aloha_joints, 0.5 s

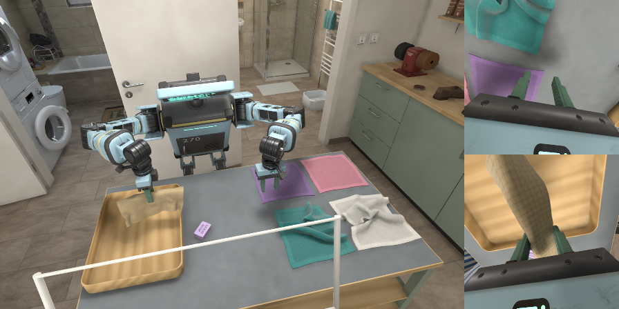R joints 146 39 -99 87 -72 97 -42, 560 -237 171, 1 0 -100, -100 2 -1, 43. L joints 138 36 -95 79 102 -97 43, 595 235 133, -1 1 -100, -1 -100 -1, 44. Torso joints 334. Base. Camera 1356 -41 910, -79 13 -60, 20 98 -4
[2.404, 0.621, -1.662, 1.376, 1.775, -1.690, 0.750, 0.40, 2.546, 0.683, -1.736, 1.512, -1.263, 1.689, -0.734, 0.39, 0.334, 0.000, 0.000, 0.000]

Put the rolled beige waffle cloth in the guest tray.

[2.404, 0.621, -1.662, 1.376, 1.775, -1.690, 0.750, 0.40, 2.546, 0.683, -1.736, 1.511, -1.263, 1.689, -0.734, 0.36, 0.334, 0.009, -0.020, 0.000]
